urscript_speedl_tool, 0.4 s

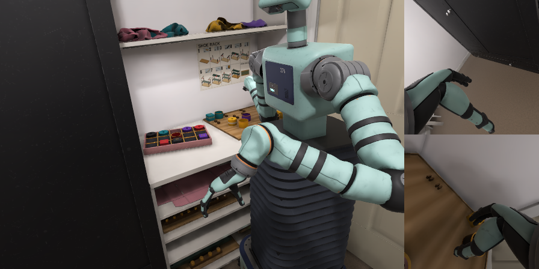R 350 500 1512, 0 100 -3, 91 1 42, 58, tips 12 4 105, 18 74 105, 3 74 105. L 17 428 508, 0 100 0, 97 0 24, 81, tips 13 10 103, 18 -89 104, 3 -90 105. Base. Camera 590, -4 40 92, 100 9 0

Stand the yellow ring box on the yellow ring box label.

speedl(in_tool([-0.065, 0.173, 0.020, 0.01, 0.04, 0.71]), a=5) # right
rq_move(70) # right
set_thumb([0.000, 0.000, 0.000]) # right
set_index([0.000, 0.000, 0.000]) # right
set_middle([0.000, 0.000, 0.000]) # right
speedl(in_tool([0.000, 0.001, 0.000, 0.00, 0.00, 0.00]), a=5) # left
rq_move(0) # left
set_thumb([0.000, 0.000, 0.000]) # left
set_index([0.000, 0.000, 0.000]) # left
set_middle([0.000, 0.000, 0.000]) # left
set_base([0.000, 0.000, 0.000])
